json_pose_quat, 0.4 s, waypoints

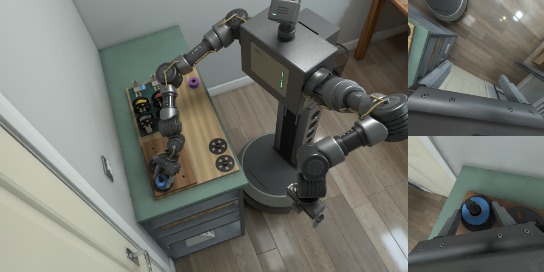R 714 -67 65, 65 13 -74, 19 -98 -1, 71. L 439 491 365, 0 0 -100, 0 100 0, 110. Base. Camera 834 691 1500, -24 -48 -84, -79 60 -12
{"right": {"position": [0.714, -0.067, 0.065], "rotation": [0.039, -0.930, -0.086, -0.356], "gripper": 0.071}, "left": {"position": [0.439, 0.491, 0.365], "rotation": [0.000, 0.000, -1.000, 0.000], "gripper": 0.110}, "base": [0.000, 0.000, 0.000]}

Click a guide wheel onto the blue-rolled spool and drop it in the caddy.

{"right": {"position": [0.664, -0.059, 0.108], "rotation": [0.047, -0.920, -0.095, -0.378]}, "left": {"position": [0.438, 0.490, 0.365]}}
